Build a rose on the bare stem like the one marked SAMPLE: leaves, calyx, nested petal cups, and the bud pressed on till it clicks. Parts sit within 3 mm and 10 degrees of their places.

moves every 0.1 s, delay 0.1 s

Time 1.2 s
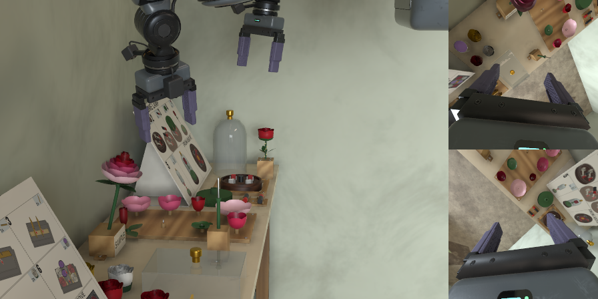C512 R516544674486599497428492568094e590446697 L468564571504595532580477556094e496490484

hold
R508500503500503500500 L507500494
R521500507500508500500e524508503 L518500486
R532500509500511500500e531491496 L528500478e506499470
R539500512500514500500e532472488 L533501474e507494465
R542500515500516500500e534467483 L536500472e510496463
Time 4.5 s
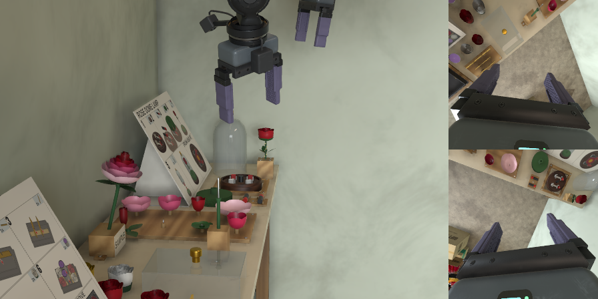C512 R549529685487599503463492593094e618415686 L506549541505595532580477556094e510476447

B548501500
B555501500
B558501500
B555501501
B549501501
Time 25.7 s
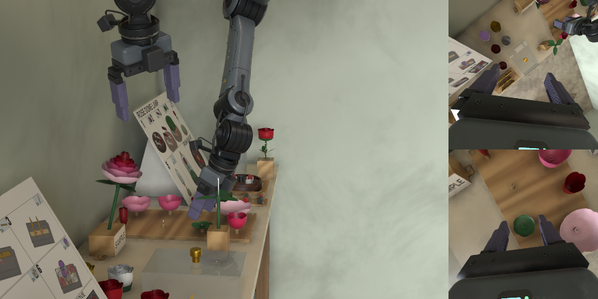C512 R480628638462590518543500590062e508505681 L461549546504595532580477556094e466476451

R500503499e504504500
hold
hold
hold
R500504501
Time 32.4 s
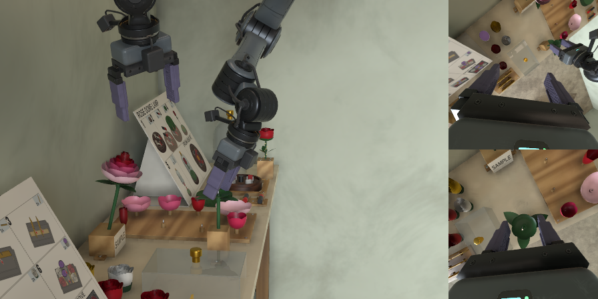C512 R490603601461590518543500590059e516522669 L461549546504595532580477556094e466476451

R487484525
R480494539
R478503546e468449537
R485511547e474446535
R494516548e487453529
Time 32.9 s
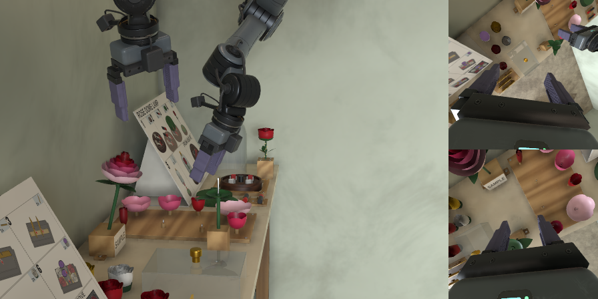C512 R482599618462590519543500590059e519512681 L461549546504595532580478556094e466476451

R500518549
R507520549
R513521548499500500500
R520522545e525490515
R525522542e535498514
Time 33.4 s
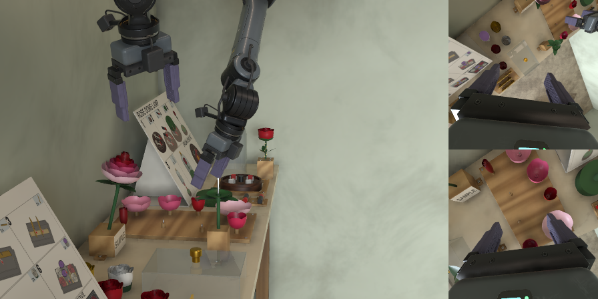C512 R485610645462591518543500590094e518493693 L461549546504595532580477556094e466476451

R530522537500500499500e534502510
R531521532e528504506
R524519521e517506502
R514517509
R505514501
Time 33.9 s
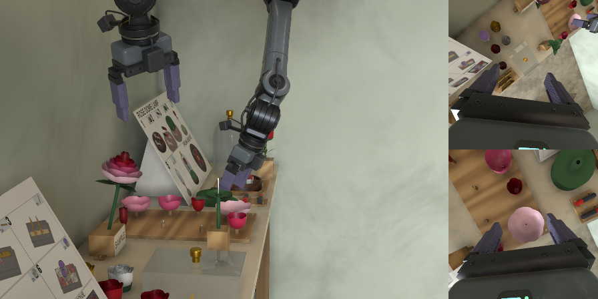C512 R499621661463591518543500590094e533494698 L462549546504595532580477556094e466476451

R502510499
R501506499
R500504500
hold
hold
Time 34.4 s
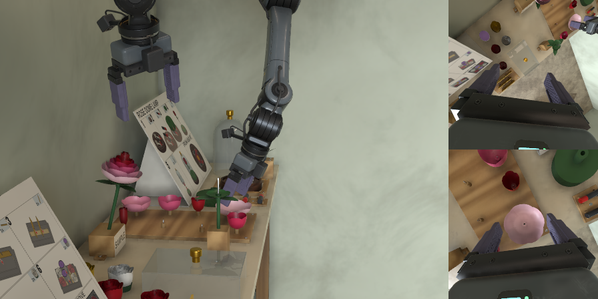C512 R500626661463591518543500590094e532498696 L461549546504595532580477556094e466476451

hold
R500504500
R500509500
R500511499
R500511500
R500508500
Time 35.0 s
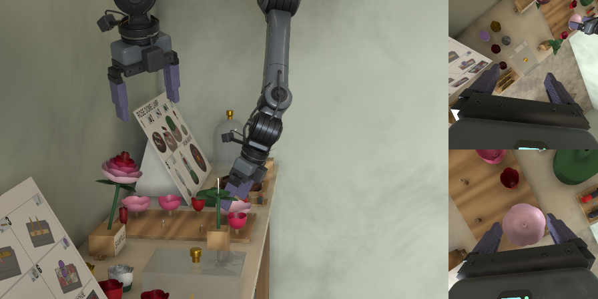C512 R500629661463591518543500590094e531500695 L461549546504595532580477556094e466476451

R500504500
hold
hold
R500500500500500500492
hold
hold
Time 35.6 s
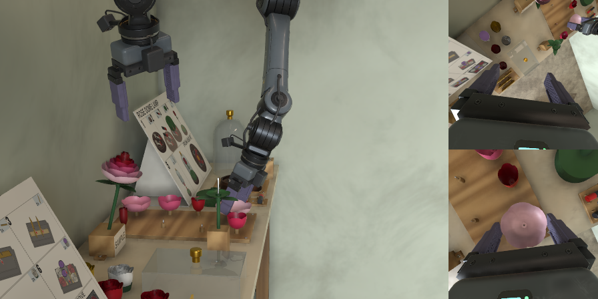C512 R500631661463591518543500590094e531502694 L461549546504595532580477556094e466476451

hold
hold
R500500500500500500495
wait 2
R500491499
R499481496
R497471485
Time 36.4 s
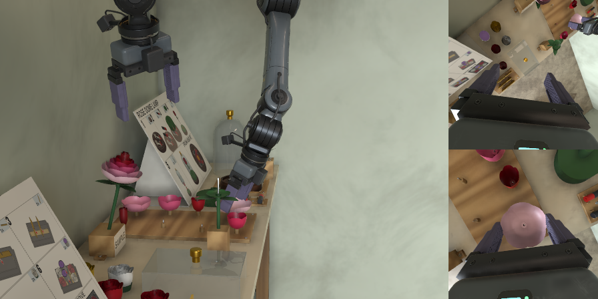C512 R500628661463591518543500590089e531501694 L461549546504595532580477556094e466476451

R495466473
R495464466
R494465464e494494501
R494466462
R493467460
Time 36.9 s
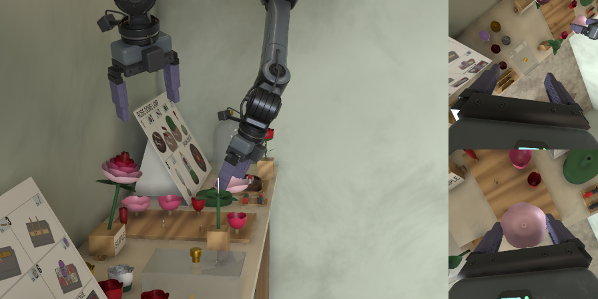C512 R497609645463591518543500590089e532495697 L461549546504595532580477556094e466476451

R494469459
R493471458
R493474459
R494477462
R494479461
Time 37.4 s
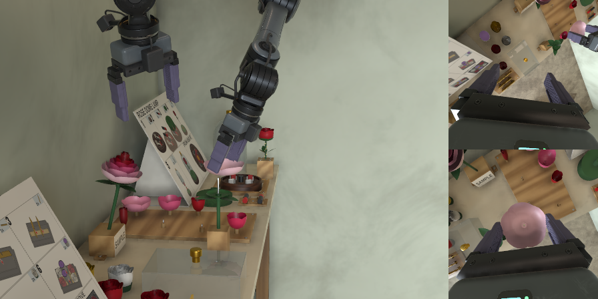C512 R494593622463591518543500590089e531503693 L461549546504595532580477556094e466476451

R492479458
R492483460
R493490467
R495499479
R499507491
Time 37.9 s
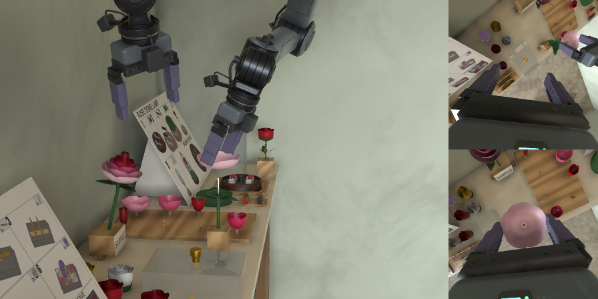C512 R490585602463591518543500590089e539522679 L461549546504595532580478556094e466476451

R501509498
R500507499
R500505499
R501502499
hold
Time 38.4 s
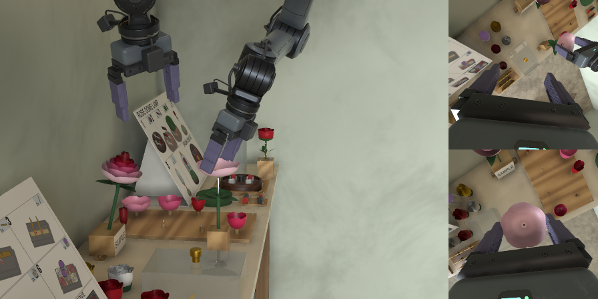C512 R491589601463591518543500590089e535523676 L461549546504595532580477556094e466476451

R500500500
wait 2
R500502499
R500503499
R500504499
R500507500
R500511500
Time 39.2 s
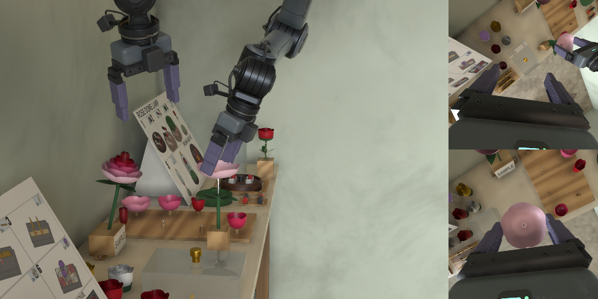C512 R491590600463591518543500590089e534523676 L461549546504595532580477556094e466476451

R500514500
R500516500
R500515500
R500511500
R501506500500500500510
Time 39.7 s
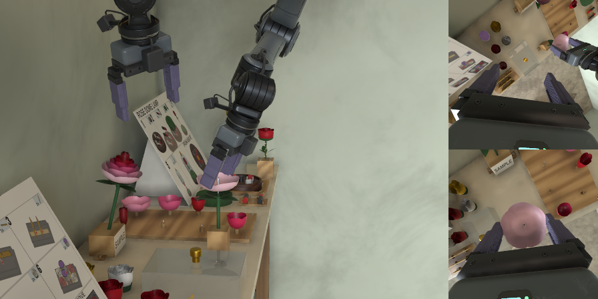C512 R490598600463591518543500590089e528522675 L461549546504595532580477556094e466476451

hold
hold
hold
hold
hold
R498489502500499500500
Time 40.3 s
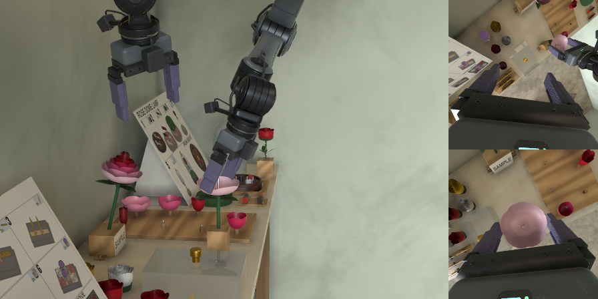C512 R491599600463591518543500590094e527522675 L461549546504595532580477556094e466476451

R494479507500498500491
R485482520500496500500
R474491533500494501500
R468498540500492501500
R467504540500490501500e515484519
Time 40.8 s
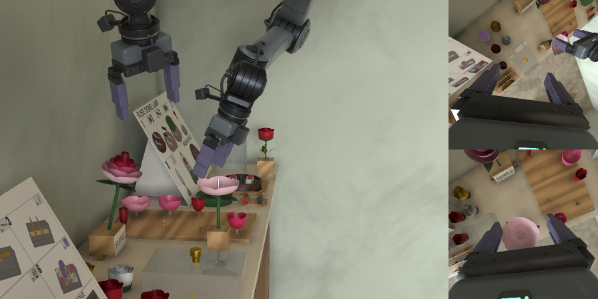C512 R484592609461591516538500593086e537519681 L461549546504595532580477556094e466476451

R467508540500489501500
R466509540500489501500
R467511540500489501500
R469513539500489502500
R469515538500488502500
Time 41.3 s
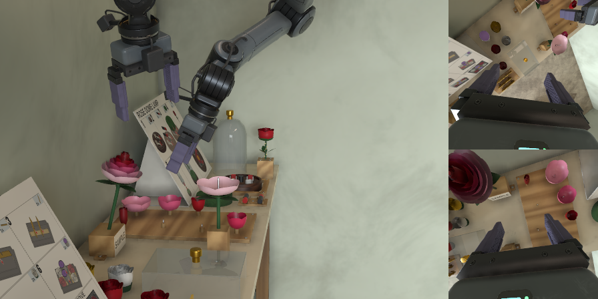C512 R466597631458590508518500598085e539509690 L461549546504595532580477556094e466476451

R469517538500488501500
R470519537500489501500
R471520537500489501500
R471522536500489501500
R471523536500491501500
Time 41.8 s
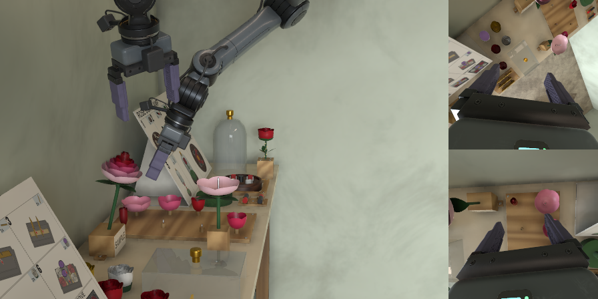C512 R449607652455589498496500600085e535505692 L461549546504595532580477556094e466476451

R473524533500492501500
R477524528500493501500
R486522518500496500500
R495518508
R500513502
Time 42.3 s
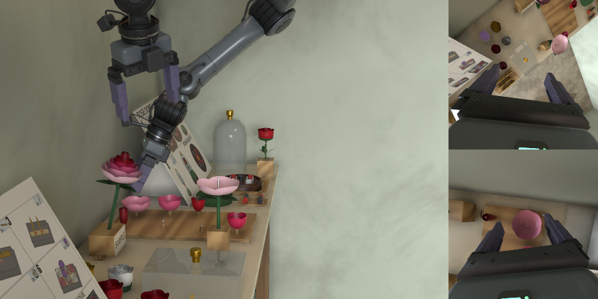C512 R436620668455589491482500598085e525510686 L461549546504595532580478556094e466476451

R501509500
R501506500
R501503500
hold
R500501500
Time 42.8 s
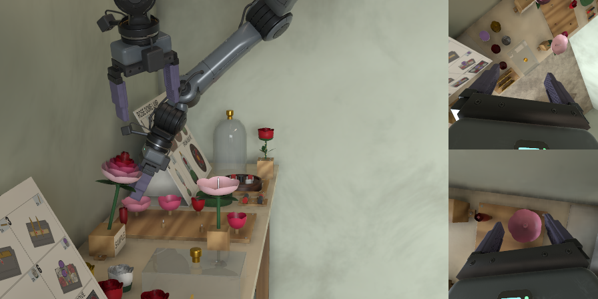C512 R436624668455589491482500598085e524513684 L461549546504595532580477556094e466476451

hold
hold
R499503500
R499506500
R500508499
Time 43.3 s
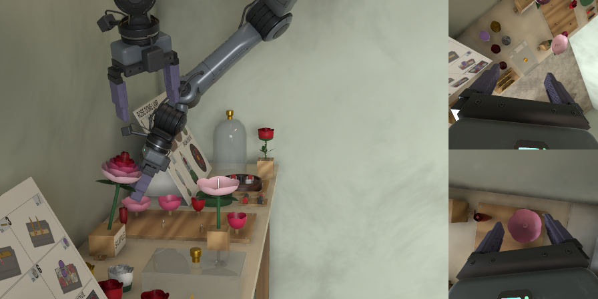C512 R436625668455589492482500598085e523513683 L461549546504595532580477556094e466476451

R500509500
R500507500
R500503500
R500501500
R500501500500500500486
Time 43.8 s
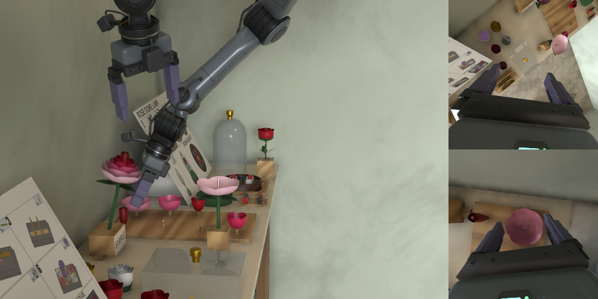C512 R436629668455589491482500598085e522515681 L461549546504595532580477556094e466476451

R500500500
hold
hold
hold
hold
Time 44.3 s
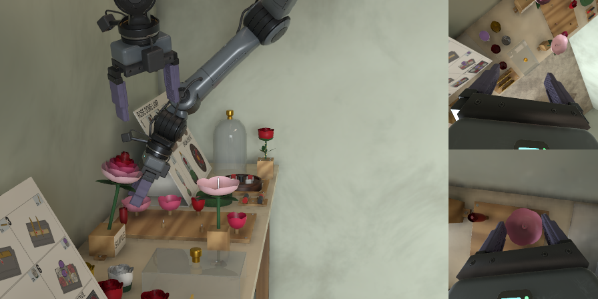C512 R436629668455589491482500598074e522515681 L461549546504595532580477556094e466476451

hold
R500500500500500500496
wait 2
R501492499
R503482496
R511475486
R519472476
R524471470
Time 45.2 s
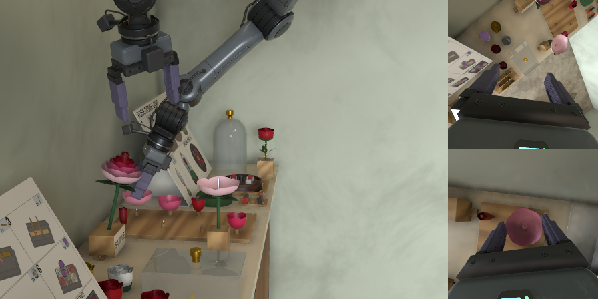C512 R438622666455589492482500598074e526511685 L461549546504595532580477556094e466476451

R525470467
R526472466
R527473465
R527474464
R527475465
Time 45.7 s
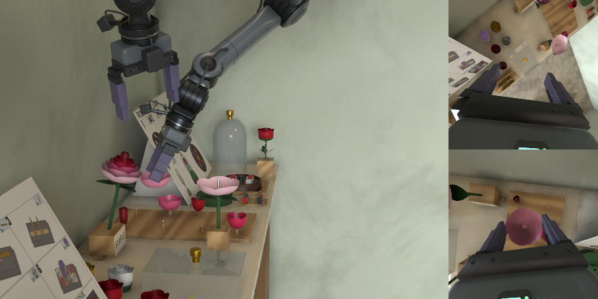C512 R452606648455589492482500598074e536504694 L461549546504595532580477556094e466476451

R528477464500499500500
R528478463
R529479463
R529480463
R530481462
